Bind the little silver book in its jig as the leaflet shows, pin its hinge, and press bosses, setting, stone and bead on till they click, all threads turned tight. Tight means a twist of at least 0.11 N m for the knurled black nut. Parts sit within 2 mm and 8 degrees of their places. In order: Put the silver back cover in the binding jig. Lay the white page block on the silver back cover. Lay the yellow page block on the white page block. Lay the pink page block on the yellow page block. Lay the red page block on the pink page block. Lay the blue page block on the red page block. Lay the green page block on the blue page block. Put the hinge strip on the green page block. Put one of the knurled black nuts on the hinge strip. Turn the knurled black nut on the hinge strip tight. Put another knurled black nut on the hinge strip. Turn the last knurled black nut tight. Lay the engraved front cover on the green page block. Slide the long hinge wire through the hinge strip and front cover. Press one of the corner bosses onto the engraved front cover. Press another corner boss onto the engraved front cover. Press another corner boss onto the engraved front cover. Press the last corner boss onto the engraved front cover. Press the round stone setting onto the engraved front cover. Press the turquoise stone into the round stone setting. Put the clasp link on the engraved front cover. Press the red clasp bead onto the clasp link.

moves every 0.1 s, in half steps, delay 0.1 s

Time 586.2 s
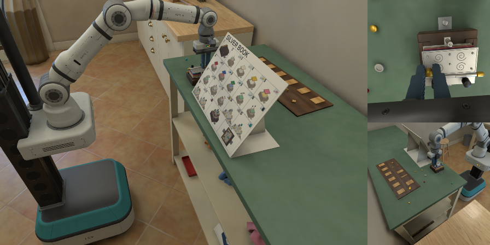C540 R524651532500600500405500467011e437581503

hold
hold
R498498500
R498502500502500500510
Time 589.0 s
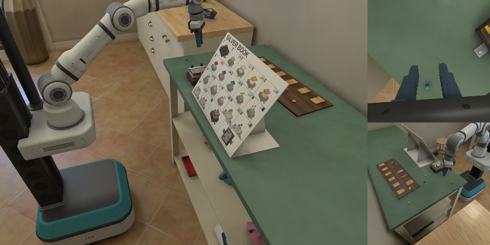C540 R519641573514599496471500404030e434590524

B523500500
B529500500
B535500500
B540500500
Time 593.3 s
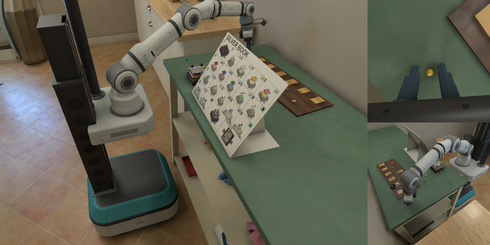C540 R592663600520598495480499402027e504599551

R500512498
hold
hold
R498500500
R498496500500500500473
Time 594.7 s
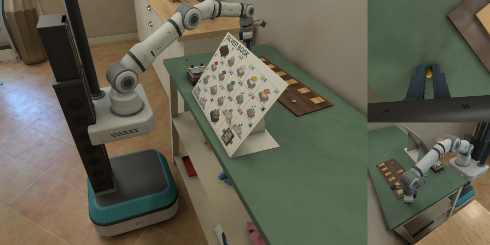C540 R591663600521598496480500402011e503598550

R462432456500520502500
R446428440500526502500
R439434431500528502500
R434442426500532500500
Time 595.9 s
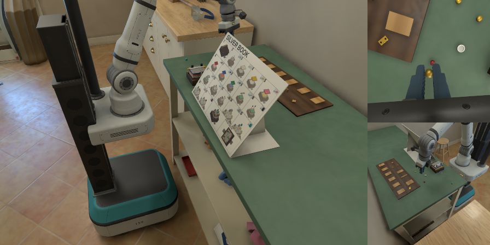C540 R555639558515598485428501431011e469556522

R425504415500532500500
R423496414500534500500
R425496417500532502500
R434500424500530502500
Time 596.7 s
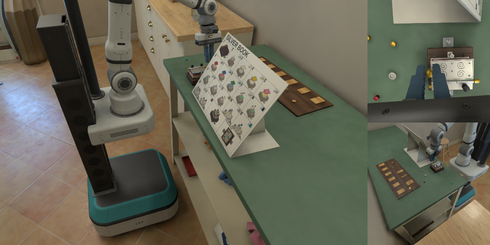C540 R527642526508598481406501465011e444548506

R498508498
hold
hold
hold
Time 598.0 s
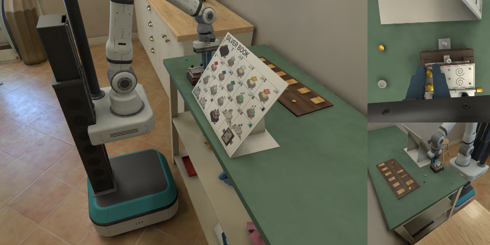C540 R525650526507598480406500467011e447548507

hold
R500504500
R500508500500502500500
R500508500
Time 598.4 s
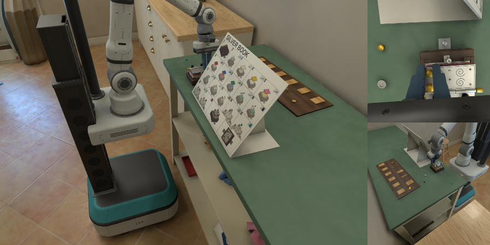C540 R525651526507598480406500467011e447548507

R500512500
hold
hold
R500502500
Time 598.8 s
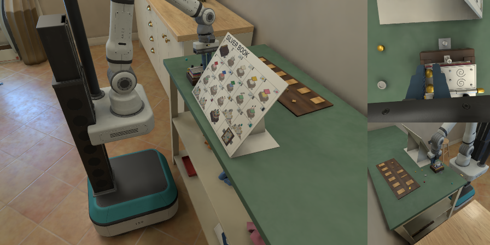C540 R525651526507598480405500468011e447548507

R500498500
R500494500
R500490500
hold
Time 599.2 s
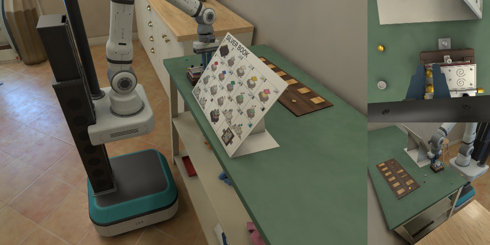C540 R525651526506598480405500468011e447548507

hold
hold
hold
R498502500
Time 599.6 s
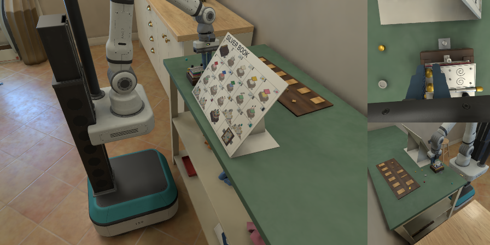C540 R525650526507598480405500468011e447548507

R498504500500500500510
R500504500500500500509
hold
hold
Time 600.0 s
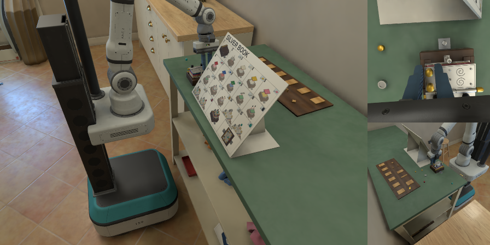C540 R525651526507598480405500468021e447548507

R500496500
R500480500
R502466502500502500505
R515466510500508500500
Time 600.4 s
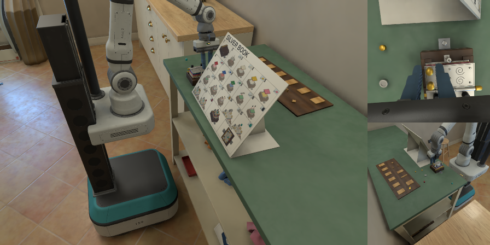C540 R525648526507598480405500468020e446548507

R532478517500514500507
R554496520502522500500
R566510515504528501500
R575524500508530501500
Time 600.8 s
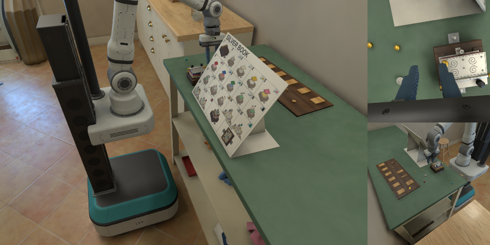C540 R533645529504598480402500480030e451549509

R573534484512530500500
R560544476512524500500
R543548480510518499500
R526540489506510499500
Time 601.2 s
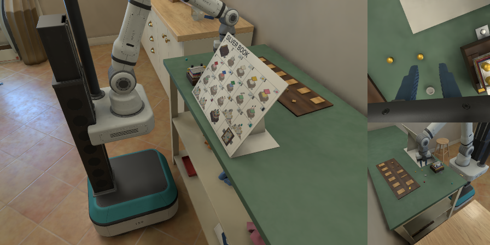C540 R547652526500599487400500500030e466553511

R511528495
R500514500
R500508500
hold
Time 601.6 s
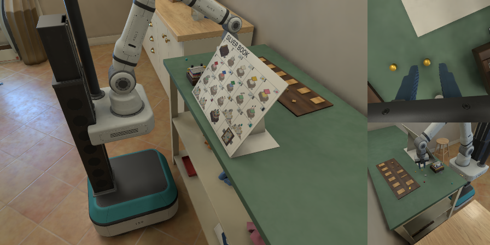C540 R550658526500599489400500503030e471556511

hold
hold
R501514494500500500497
R503528490500500500496
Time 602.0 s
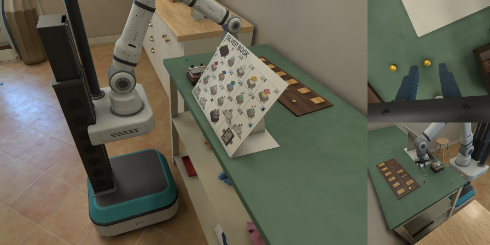C540 R550658525500599489400500502030e471556511

R503534490
R501528494
R500518498
R500510500
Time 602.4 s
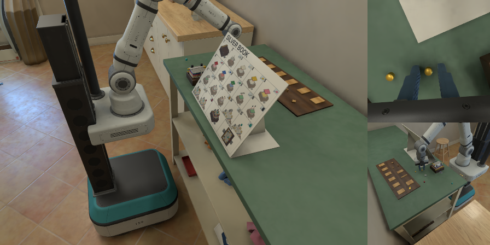C540 R550665524500599489400500503026e474557511

hold
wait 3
R500498500500500500474
hold
R500500500
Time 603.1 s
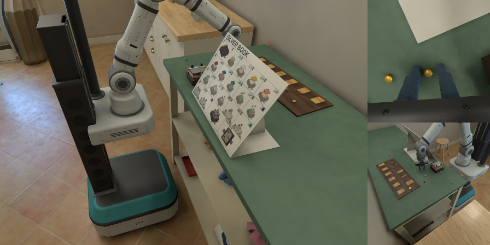C540 R550665524500599489400500503026e475557511

hold
hold
hold
R500496500
R498480500
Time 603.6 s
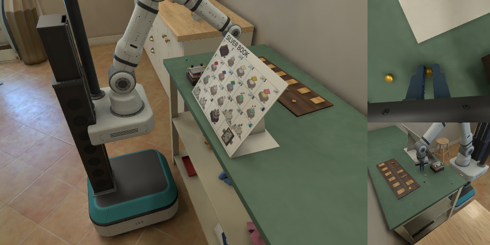C540 R550665524500599489400500503011e475557511

R494458501500498500500
R475440509500492500500
R451430515498486500500
R433432519498482500500
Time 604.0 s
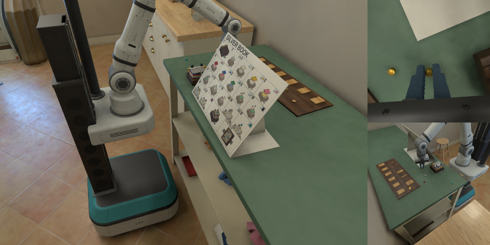C540 R548658524500599489400500500011e470555511

R425442518498480502500
R422462511500480502500
R421478503500482502500
R411484498502482502500
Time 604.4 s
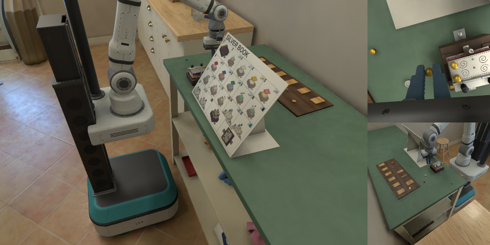C540 R533646528502599488401501486011e452549508

R406486497502480502500
R409494497502480500500
R428506498502484502500
R456516498
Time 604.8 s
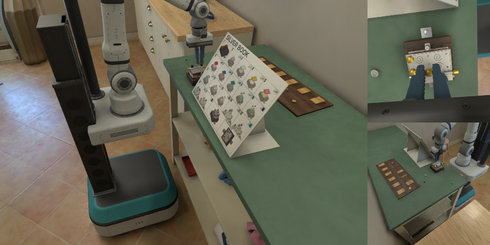C540 R514643527504599490404501472011e434547502

R478518499500496502500
R492512499
R498506500
hold
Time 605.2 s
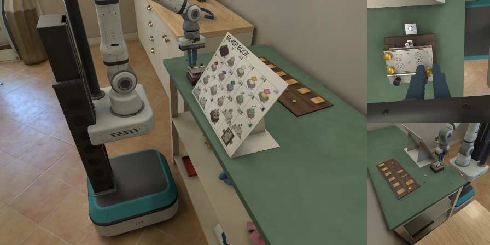C540 R508647527503599490405500468011e430546500

hold
hold
R500510500
R502520500
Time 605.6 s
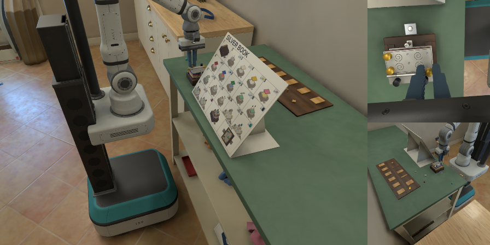C540 R508647527503599490405500468011e430546500

R502520500
R500514500
hold
hold
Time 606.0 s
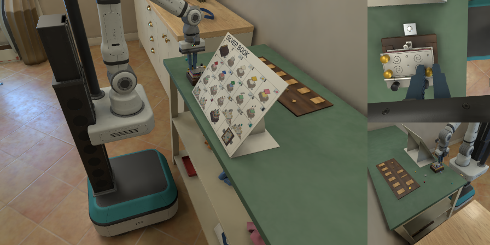C540 R508651527503599490405500468011e432546501

hold
hold
hold
R500504500500502500500
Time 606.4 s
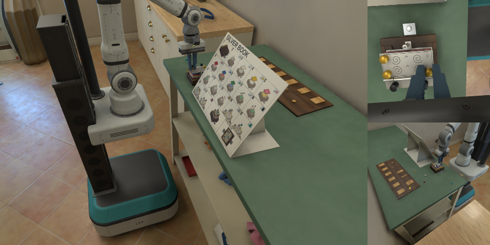C540 R508651527503599490405500468011e432546501

R500508500
R500510500
R500512500
R500512500
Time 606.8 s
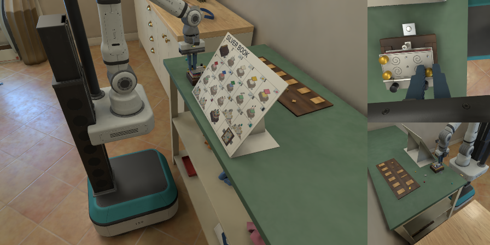C540 R508651527503599490405500469011e433546501

R500510500
R500504500
R500498500
R500494500
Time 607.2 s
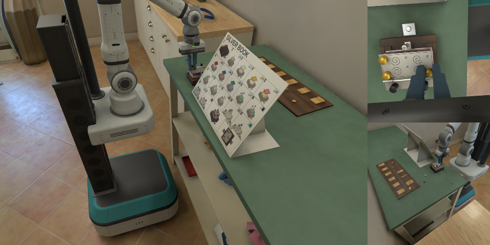C540 R508651527503599490405500469011e433547501

R500492500
hold
hold
R500496500
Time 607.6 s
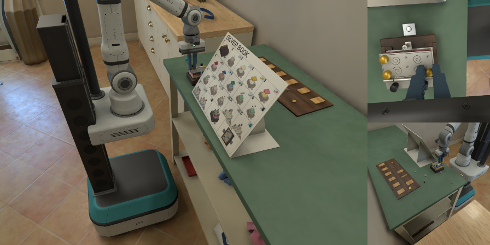C540 R508651527503599490405499469011e433547501

hold
hold
R500500500
R500504500500500500510
R500502500500500500509
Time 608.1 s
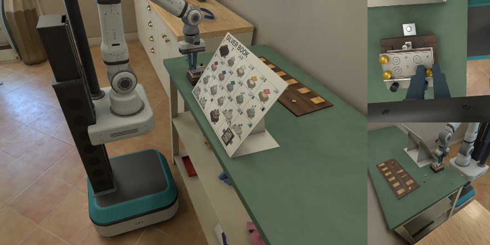C540 R508651527503599490405499469011e433547501

hold
hold
R500498500
R502482500
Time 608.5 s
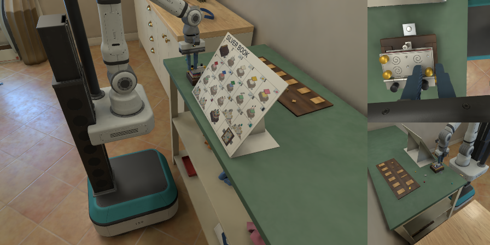C540 R508651527503599490405499469020e433546501

R508464503500502500504
R535462509496502499500
R566474515494502501508
R594490521490502501500
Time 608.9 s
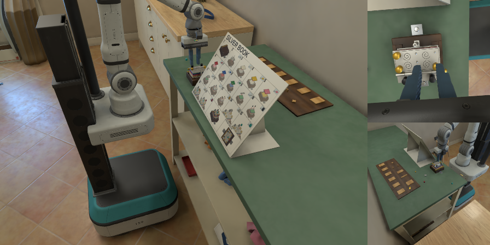C540 R513644528503599488405499469026e433547502

R608500523490504501500
R612504522490504501500
R613506518490504503500
R613506516490502503500
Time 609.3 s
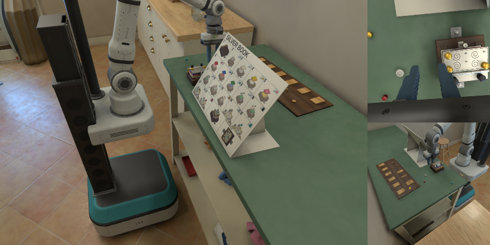C540 R535644533501598481404496472028e454549510

R611510512492500501503
R604516496
R588524480499496496500
R562536462503494492500
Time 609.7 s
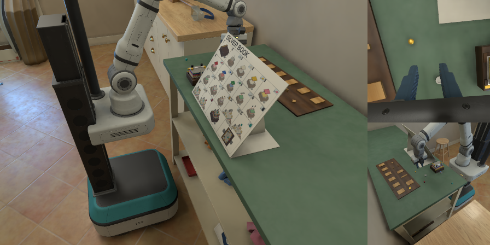C540 R558647534500597476404493473031e475558517

R539546455508492489500
R517542464507494491500
R507534481
R503522496
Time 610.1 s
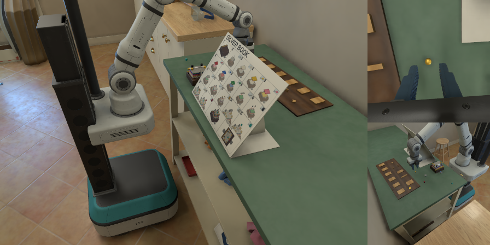C540 R565655526506598480405499469031e481561515

R500512498
hold
hold
hold
R501514494500500500496
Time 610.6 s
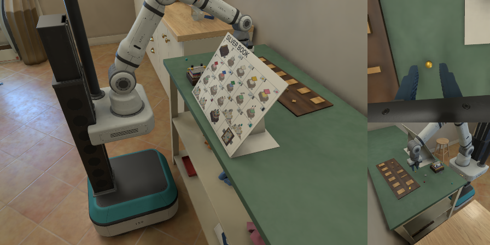C540 R566658526506598480405500468031e482561515

R501528490500500500495
R503532490
R501528494
R500518498
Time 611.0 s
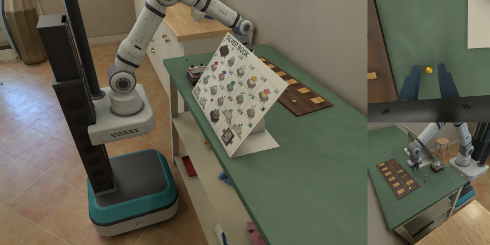C540 R566662524506598480405499469026e483562515

R500510500
hold
hold
hold
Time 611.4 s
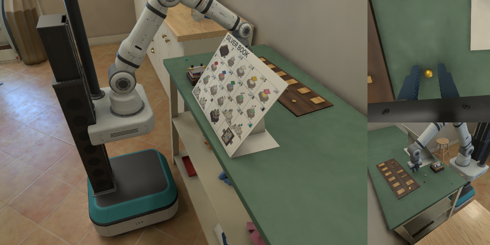C540 R566665524506598480405500469026e484563515

R500500500500500500474
hold
hold
hold
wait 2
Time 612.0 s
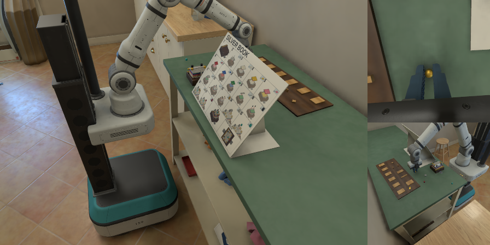C540 R566665524506598480405500469012e485563515

R500488500
R498466502
R486444512498502500500
R469430530492504499500
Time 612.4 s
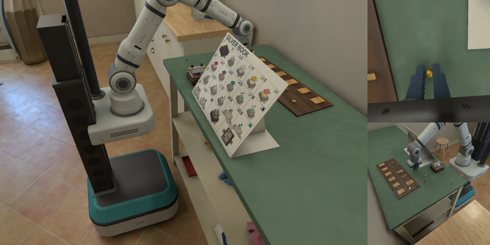C540 R566661525506598480405500469011e483562515

R450428541490506501500
R431436543490508503500
R415454530492504501500
R404476511496498499500
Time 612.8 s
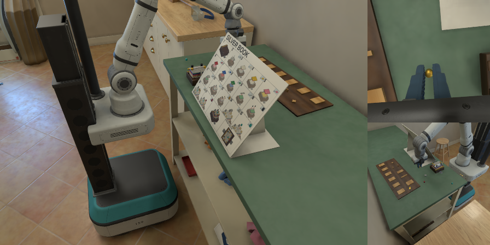C540 R554647532505596473404497473011e473557516

R394490491502496500500
R392494477506496501500
R395494469506496501500
R396490461508498501500
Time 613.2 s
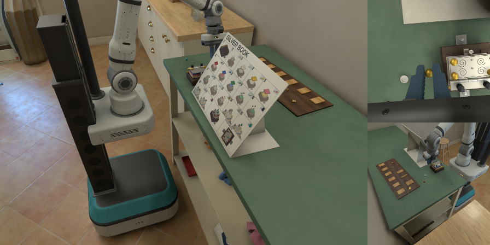C540 R532645530507596474405499470011e455550511

R405492460508500501500
R417498462506500501500
R439510473504500503500
R466516485
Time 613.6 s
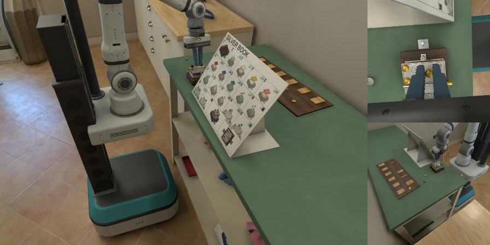C540 R513644522507598479405500469011e434547502

R487516494502500502500
R496510497
R498504498
hold
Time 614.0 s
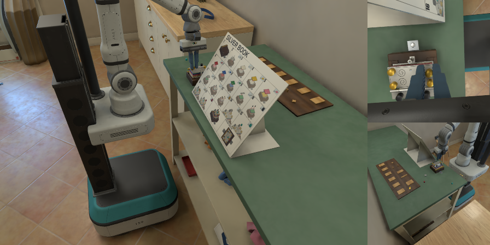C540 R510647521506598480405499469011e431546501

hold
R500510500
R500518500
R500520500
R500514500
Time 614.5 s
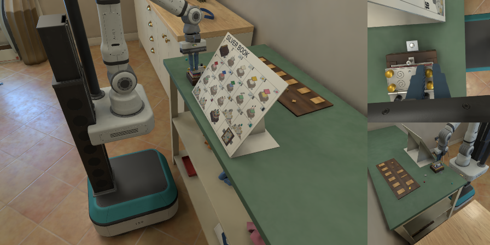C540 R510649521506598480405500469011e432546501

hold
hold
hold
hold
R500504500500502500500
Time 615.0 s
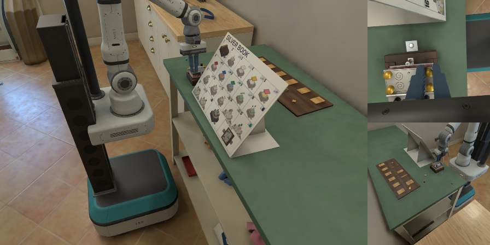C540 R510651521506598480405500469011e433547501

R500508500
R500508500
R500512500
hold
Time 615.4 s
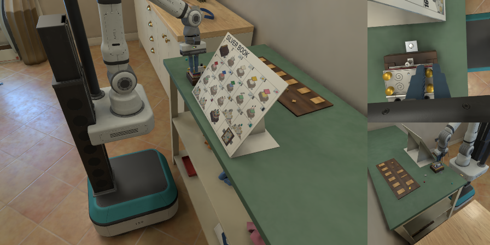C540 R510651520506598480405500470011e433546502

R500508500
R500502500
R500496500
R500492500
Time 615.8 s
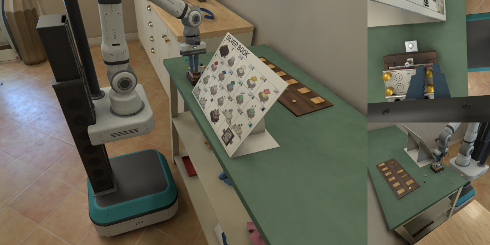C540 R510651521506598480405500470011e433547502

R500490500
hold
hold
hold
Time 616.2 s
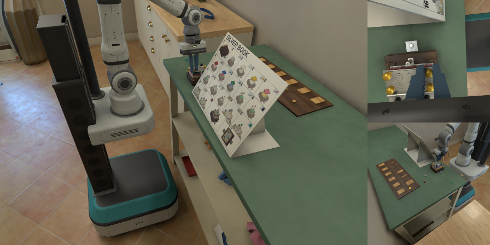C540 R510650520506598480405499470011e433547501

hold
R500502500
R500504500500500500510
R500504500500500500509
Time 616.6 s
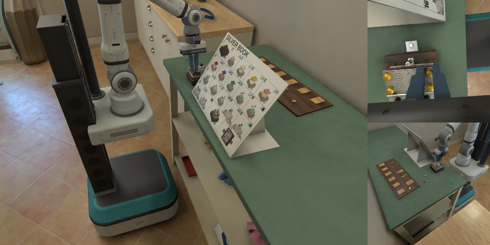C540 R510650521506598480405500470011e433547501

hold
hold
R500496500
R500480502
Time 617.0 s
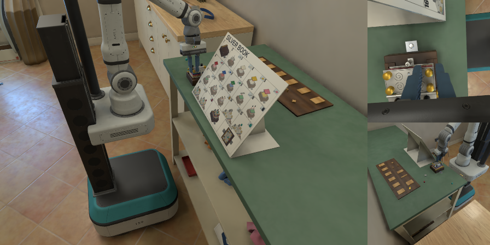C540 R510651521506598480405500470020e433547502

R503466505500500500506
R522468515504500501500
R544478530506500501514
R566496546510498503500
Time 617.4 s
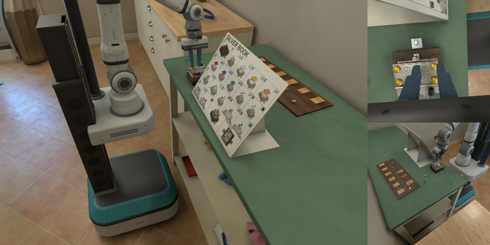C540 R513645523506598482405500470028e432546501

R577506553512498504504
R582508552512498504500
R578504547512500504500
R576516547514500504500
